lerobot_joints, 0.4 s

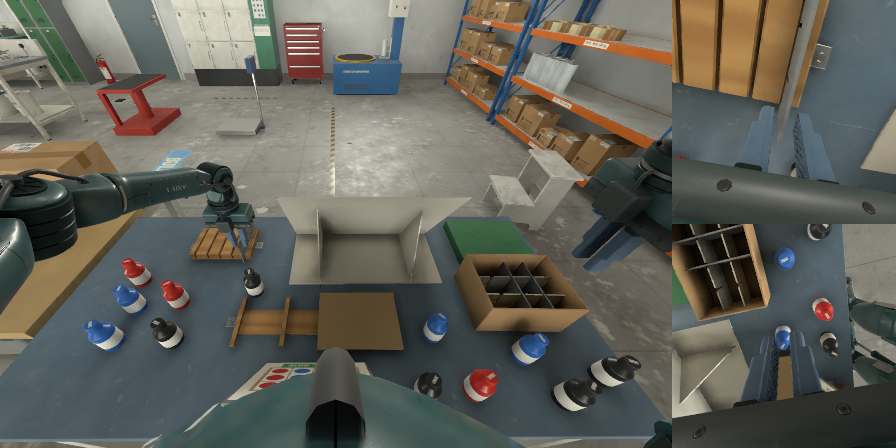R joints 115 82 -95 124 -76 104 -47, 331 -350 321, 0 0 -100, -100 0 0, 13. L joints 85 29 -112 54 -79 67 -157, 591 270 75, 0 -1 -100, -1 -100 1, 20. Torso joints 453. Base. Head 0 43. Camera 112 0 586, 73 0 -68, 0 -100 0
{"right_j1.pos": 114.9, "right_j2.pos": 82.3, "right_j3.pos": -95.2, "right_j4.pos": 124.0, "right_j5.pos": -76.3, "right_j6.pos": 104.3, "right_j7.pos": -46.7, "right_grip.pos": 11, "left_j1.pos": 84.6, "left_j2.pos": 29.3, "left_j3.pos": -111.8, "left_j4.pos": 54.0, "left_j5.pos": -78.5, "left_j6.pos": 67.5, "left_j7.pos": -157.0, "left_grip.pos": 18, "t1.pos": 452.6, "forward.pos": 0.0, "left.pos": 0.0, "turn_left.pos": 0.0, "pan.pos": -0.1, "tilt.pos": 42.9}

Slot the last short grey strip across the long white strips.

{"right_j1.pos": 114.9, "right_j2.pos": 82.3, "right_j3.pos": -95.2, "right_j4.pos": 124.0, "right_j5.pos": -76.3, "right_j6.pos": 104.3, "right_j7.pos": -46.7, "right_grip.pos": 11, "left_j1.pos": 84.6, "left_j2.pos": 29.3, "left_j3.pos": -111.8, "left_j4.pos": 54.1, "left_j5.pos": -78.6, "left_j6.pos": 67.4, "left_j7.pos": -157.0, "left_grip.pos": 10, "t1.pos": 452.6, "forward.pos": -0.2, "left.pos": 0.1, "turn_left.pos": 0.0, "pan.pos": 0.0, "tilt.pos": 42.9}
